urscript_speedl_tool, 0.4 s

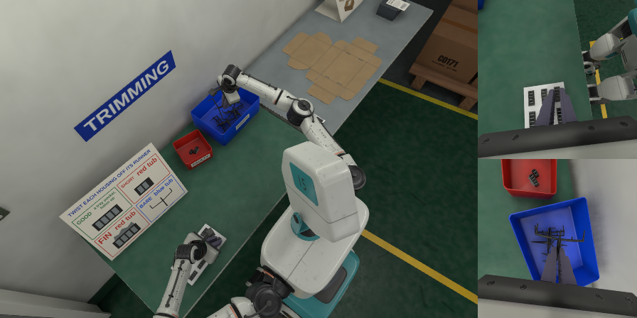R -113 1188 920, -18 97 19, -43 -25 87, 6. L -144 1299 319, 28 88 38, 81 0 -59, 13. Base. Camera 2141, -4 88 47, 100 4 0

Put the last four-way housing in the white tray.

speedl(in_tool([-0.009, -0.038, 0.152, 0.00, 0.00, 0.00]), a=5) # right
rq_move(254) # right
speedl(in_tool([-0.014, -0.002, 0.031, 0.03, 0.00, -0.01]), a=5) # left
rq_move(255) # left
set_base([0.000, 0.000, 0.000])
